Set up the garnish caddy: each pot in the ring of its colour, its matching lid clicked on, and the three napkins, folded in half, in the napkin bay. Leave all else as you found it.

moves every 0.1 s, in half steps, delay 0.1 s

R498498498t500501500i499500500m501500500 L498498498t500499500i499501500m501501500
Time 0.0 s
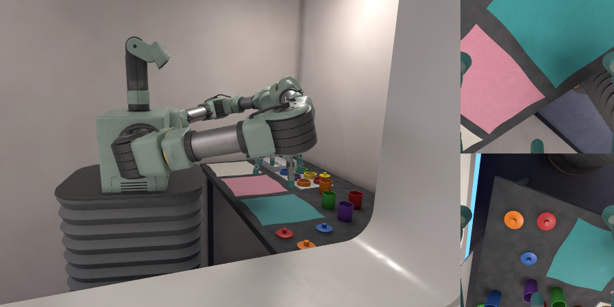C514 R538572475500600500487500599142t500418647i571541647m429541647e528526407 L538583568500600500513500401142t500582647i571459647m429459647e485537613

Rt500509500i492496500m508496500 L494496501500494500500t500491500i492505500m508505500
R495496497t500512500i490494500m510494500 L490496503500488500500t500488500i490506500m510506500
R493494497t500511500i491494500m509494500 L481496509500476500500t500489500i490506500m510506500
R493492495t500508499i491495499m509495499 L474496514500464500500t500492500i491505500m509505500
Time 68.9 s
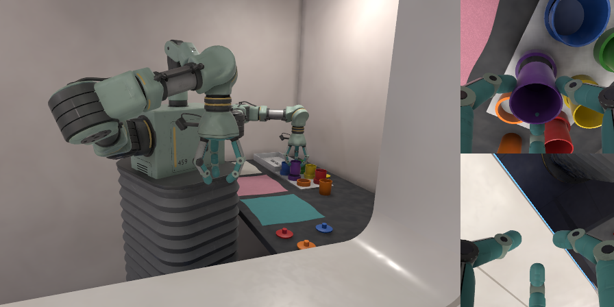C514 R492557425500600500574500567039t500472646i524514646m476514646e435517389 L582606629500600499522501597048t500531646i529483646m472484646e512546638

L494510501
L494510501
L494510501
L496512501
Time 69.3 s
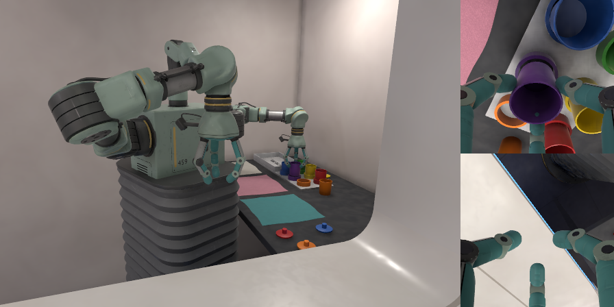C514 R492557425500600500574500567039t500472646i524514646m476514646e435517389 L581608629500600499522501597048t500531646i529484646m473484646e511547638

L496512501
L496512501
L498510500
L496512501
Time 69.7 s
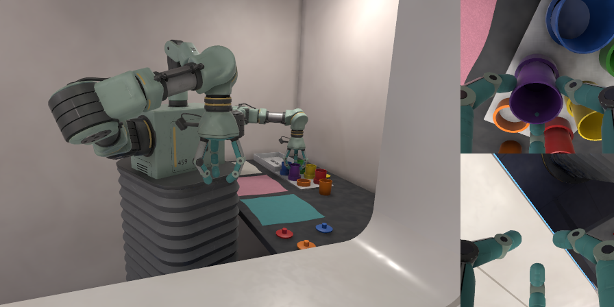C514 R492557425500600500574500567039t500472646i524514646m476514646e435517389 L581610629500600499522501597048t500531646i529484646m473484646e511548638

L498512500
L498512500e504514499
L498510500e502516498
L496508501i489505497m509507497
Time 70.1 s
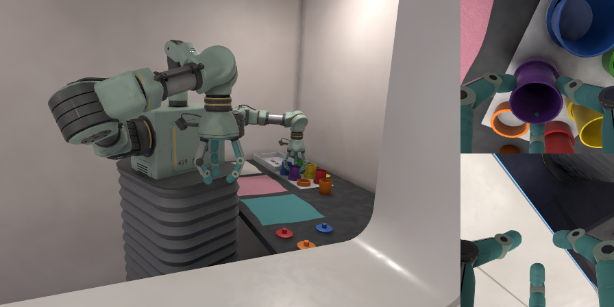C514 R492557425500600500574500567039t500472646i524514646m476514646e435517389 L581613629500600499522501597048t500531646i529484646m473484646e511550638

L496502501
R496502501 L498498500
hold
hold
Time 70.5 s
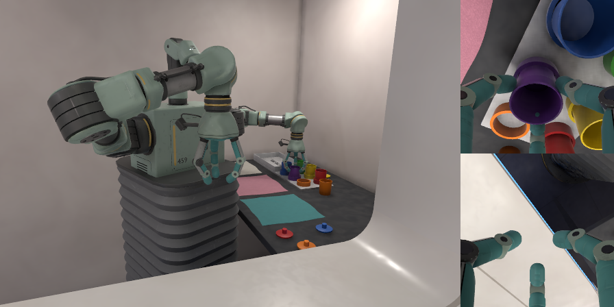C514 R492557425500600500574500567039t500472646i524514646m476514646e435516389 L581613629500600499522501597048t500530646i528483646m472484646e511551637

hold
Li491507497
hold
L496498501t500496499i495503499m505503499
Lt500499500i500499500m500500501
Lt500501500i501499500m499499500
Lt500503500i502498500m498499500
Lt500504500i503498500m497498499
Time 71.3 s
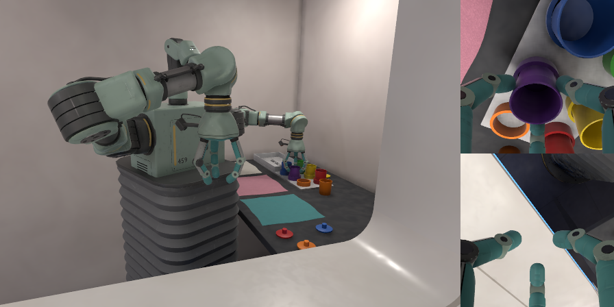C514 R492557425500600500574500567039t500472646i524514646m476514646e435516389 L581613629500600499522501597051t500532647i530482646m471483647e511551637

Lt500509500i507496500m493496500
Lt500509500i506497500m493496500
hold
hold
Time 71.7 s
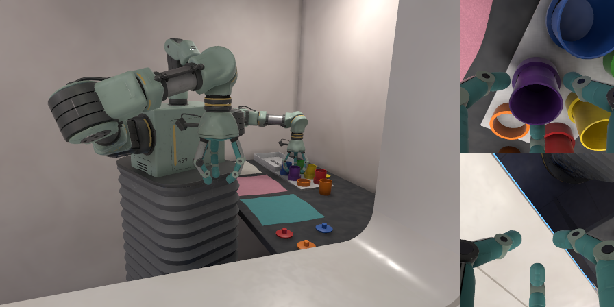C514 R492557425500600500574500567039t500472646i524514646m476514646e435516389 L581613629500600499522501597066t500541647i535479646m465480646e511551637

hold
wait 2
L498484500i501500500
L498470498e502490502
L498448498e504476501
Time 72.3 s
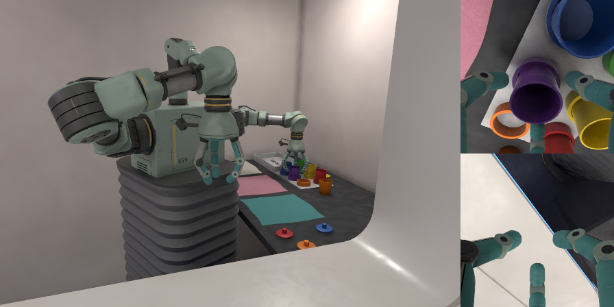C514 R492557425500600500574500567039t500472646i524514646m476514646e435516389 L581612630500600499522501597069t500542647i537479646m463479646e511551637

L499436492e507472503
L512424474
L527430450
L542450425
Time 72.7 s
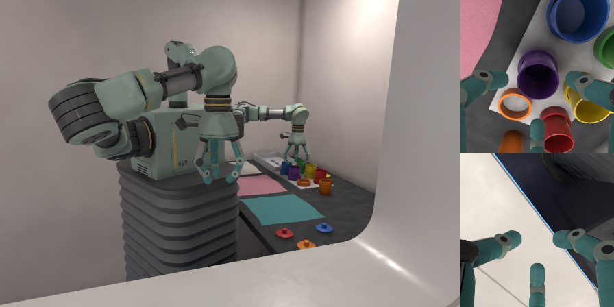C514 R492557425500600500574500567039t500472646i524514646m476514646e435517389 L582602627500600499522501597069t500542647i537479646m463479646e512546638

L549474410
L554490403e580508482
L556496399500498500500e588514477
L556496399e589514473
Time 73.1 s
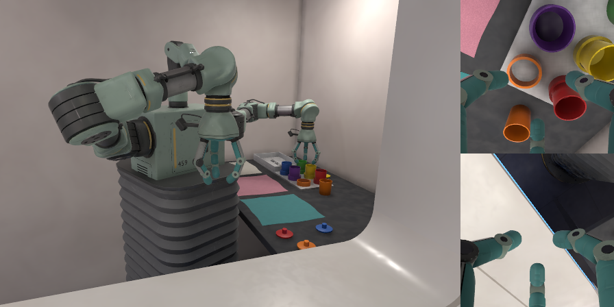C514 R492557425500600500574500567039t500472646i524514646m476514646e435517389 L591598613500600500522501597069t500542647i537479646m463479646e522544635

L556496399e590510468
L556500399e593508462
L554506401e589508461
Re502502500 L546532414e577516460
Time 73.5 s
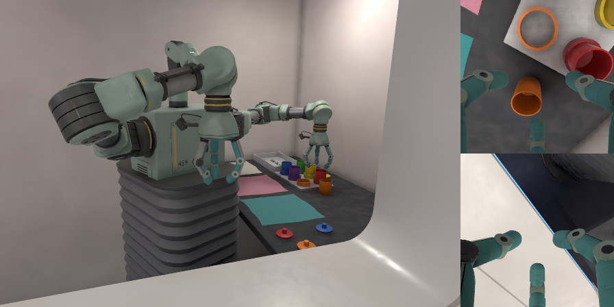C514 R492557425500600500574500567039t500472646i524514646m476514646e435517389 L600598596499600500522501598069t500542647i537479646m463479646e537546630

L536558432
L520574459
L509574480500500498500
L499562494
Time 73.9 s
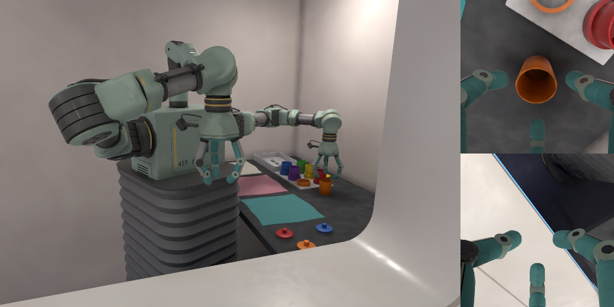C514 R492557425500600500574500567039t500472646i524514646m476514646e435517389 L606608585499600500522500598069t500542647i537479646m463479646e548548625

L496548499
L496528499
hold
L498502500
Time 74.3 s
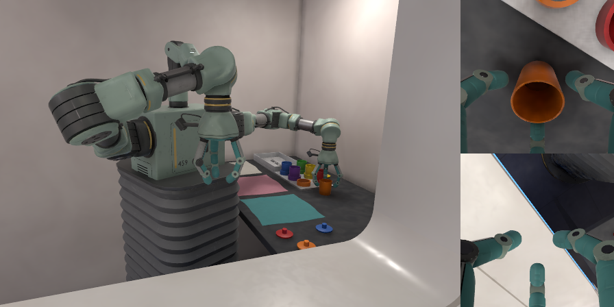C514 R492557425500600500574500567039t500472646i524514646m476514646e435517389 L606616584500600500522500598069t500542647i537479646m463479646e548550624

hold
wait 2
L496496503t500495500i496502500m504502500
hold
Lt500495500i496502500m504502500
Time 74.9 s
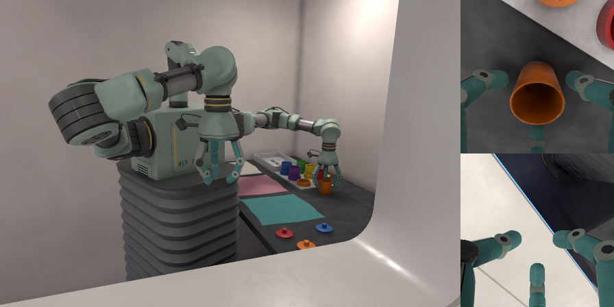C514 R492557425500600500574500567039t500472646i524514646m476514646e435517389 L606616585500600500522500598068t500542647i537479646m463479646e548550624

Lt500495500i496502500m504502500
Lt500495500i496502500m504502500
Lt500495500i496502500m504502500
Lt500495500i496502500m504502500
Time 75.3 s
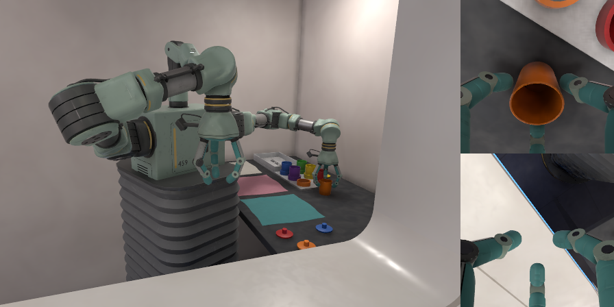C514 R492557425500600500574500567039t500472646i524514646m476514646e435517389 L606616585500600500522500598056t500535647i532481646m468482646e548550624

Lt500495500i496502500m504502500
Lt500498500i497503500m504502500
Li499501500m501501500
Lt500495498i495504498m505503498
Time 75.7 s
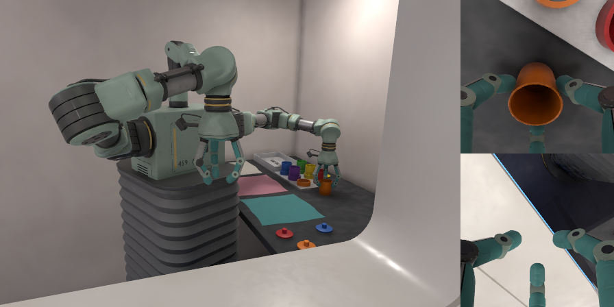C514 R492557425500600500574500567039t500472646i524514646m476514646e435517389 L606616585500600500522500598049t500531647i529483647m472483647e548550624

Lt500491497i490506497m509506497
L498498502t500490497i489507496m511506496
hold
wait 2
L496482501
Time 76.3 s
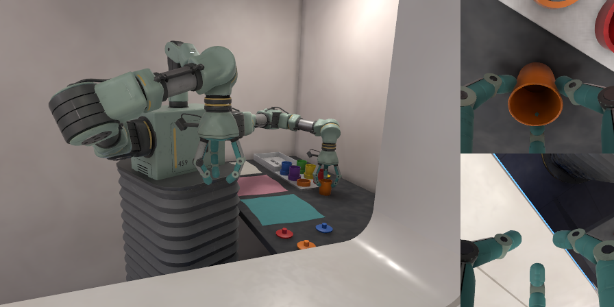C514 R492557425500600500574500567039t500472646i524514646m476514646e435517389 L607616585500600500522500598047t500530646i528483646m473484646e548550624

L496466501
L494444503e500494500
L489428510
L470424531
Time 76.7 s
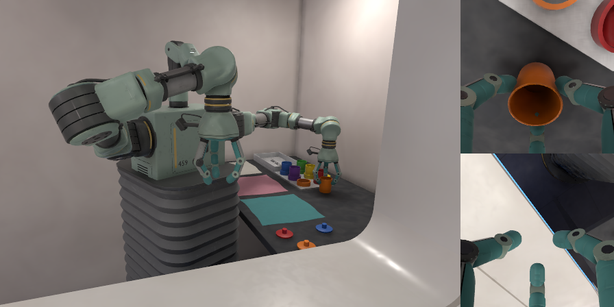C514 R492557425500600500574500567039t500472646i524514646m476514646e435517389 L606612585500600500522500598047t500530646i528483646m473484646e548549625

L450430556
L431450579
L422472590e407490542
L426492588e410498536
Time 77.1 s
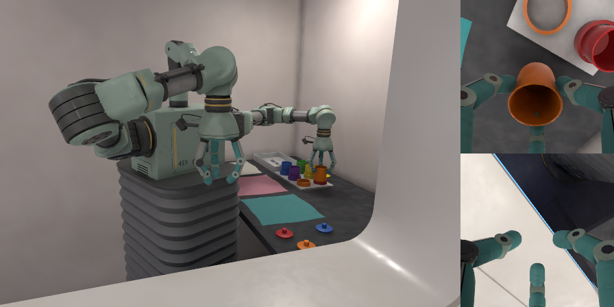C514 R492557425500600500574500567039t500472646i524514646m476514646e435517389 L600601593500600500522500598047t500530646i528483646m473484646e539547629

L434508576502500502500e423504528
L453518553
L470526533
L484520515
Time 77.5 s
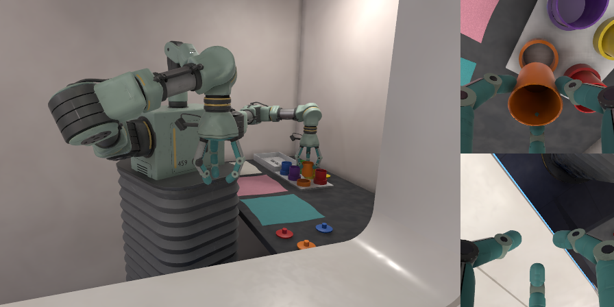C514 R492557425500600500574500567039t500472646i524514646m476514646e435517389 L590602606500600500522500598047t500530646i528483646m473484646e525547635

hold
hold
hold
hold
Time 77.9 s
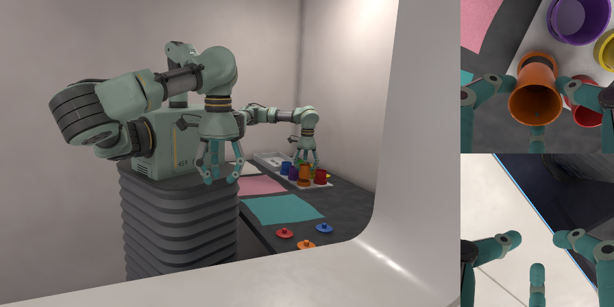C514 R492557425500600500574500567039t500472646i524514646m476514646e435517389 L588605608500600500522500598047t500530646i528483646m473484646e523548635

L498498500
L498502502
L498508502
L498510502
L496510503
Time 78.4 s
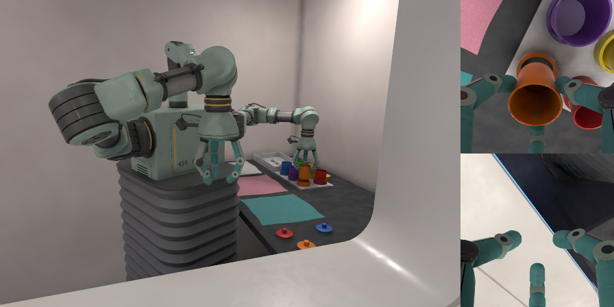C514 R492557425500600500574500567039t500472646i524514646m476514646e435517389 L588606608499600500522500598047t500530646i528483646m473484646e523548635

L496510503
L496510503
L498510500
L498510500
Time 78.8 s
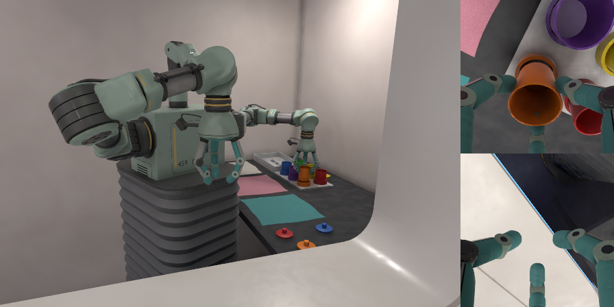C514 R492557425500600500574500567039t500472646i524514646m476514646e435517389 L588608608500600500522500598047t500530646i528483646m473484646e523549635

L498510500
L498510500
L498510500
L496510501
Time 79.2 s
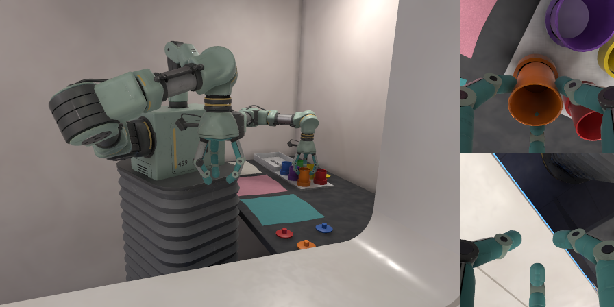C514 R492557425500600500574500567039t500472646i524514646m476514646e435517389 L588610608500600500522500598047t500530646i528483646m473484646e523550635

L496510501
L496510501
L498510498
L498510498
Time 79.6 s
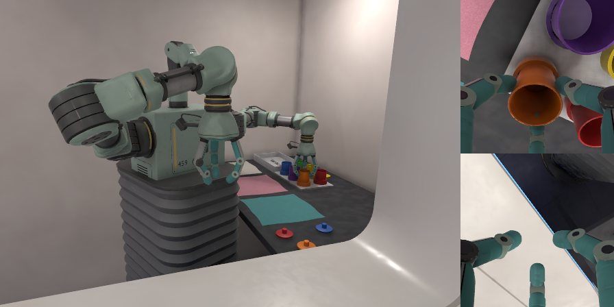C514 R492557425500600500574500567039t500472646i524514646m476514646e435517389 L588612608500600500522500598047t500530646i528483646m473484646e523551635

L498510500
L498508500
hold
L498496500i489506496m509506497
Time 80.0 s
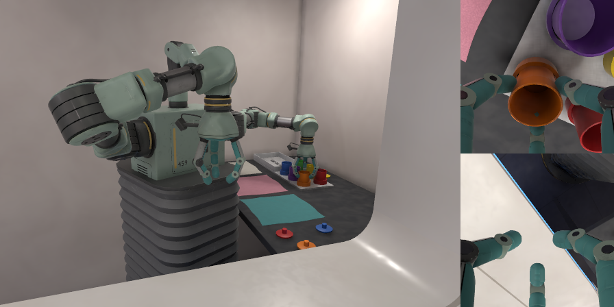C514 R492557425500600500574500567039t500472646i524514646m476514646e435517389 L588614608500600500522500598047t500530646i528483646m473484646e523552635

hold
hold
hold
hold
